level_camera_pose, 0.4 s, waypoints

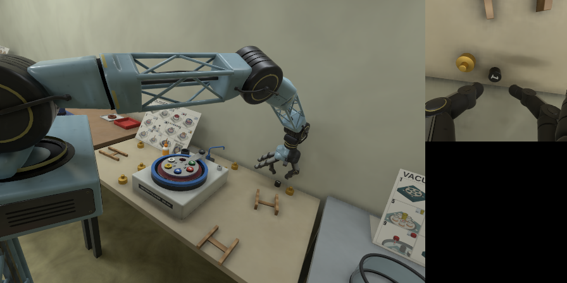R 427 542 913, 7 98 20, -90 -3 43, 44, tips 0 -34 176, 30 123 158, 0 33 178, -30 124 157. Base. Camera 630, 5 41 91, 99 -13 0
R607636478507598520410497543044t500500500i500500500m500500500r500500500 B500500500

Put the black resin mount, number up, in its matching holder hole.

R608647481507598521410497543044i500502499m500499500
